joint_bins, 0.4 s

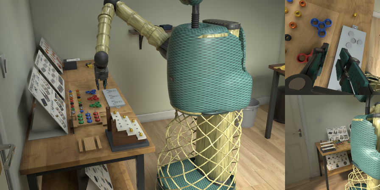R joints 143 47 24 135 -86 -81 -14, 503 -376 95, -8 -48 -87, -98 18 0, 29. Torso joints 541. Base. Camera 1031 1366 711, -40 -84 -36, -90 44 -3

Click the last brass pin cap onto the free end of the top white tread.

148 151 89 120 128 108 145 66 128 128 128 128
